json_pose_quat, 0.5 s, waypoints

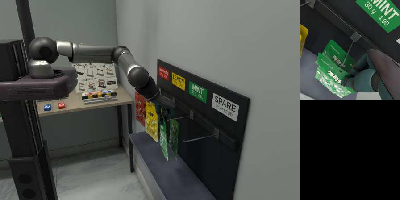R 556 -142 1111, 0 0 -100, 96 29 0, 0, tips 19 38 127, 17 53 126, 6 44 70, -10 41 62, -21 39 57. Camera 438 -947 1522, 7 93 -36, 100 -8 0
{"arm": {"position": [0.556, -0.142, 1.111], "rotation": [0.002, -0.598, -0.802, 0.001], "gripper": 0.000, "thumb": [0.019, 0.038, 0.127], "index": [0.017, 0.053, 0.126], "middle": [0.006, 0.044, 0.070], "ring": [-0.010, 0.041, 0.062], "little": [-0.021, 0.039, 0.057]}}

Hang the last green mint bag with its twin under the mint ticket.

{"arm": {"position": [0.574, -0.138, 1.097], "rotation": [0.002, -0.598, -0.802, 0.000], "thumb": [0.015, 0.049, 0.123], "index": [0.018, 0.046, 0.124], "ring": [-0.010, 0.041, 0.063]}}
